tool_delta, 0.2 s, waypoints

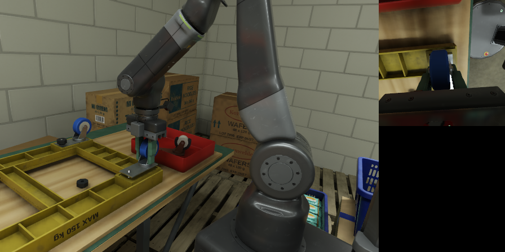R -103 317 666, 0 100 0, 83 0 -56, 34. Base. Camera 413, 3 30 95, 100 -8 0

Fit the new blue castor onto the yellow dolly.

R501500508500500500490 B500500500
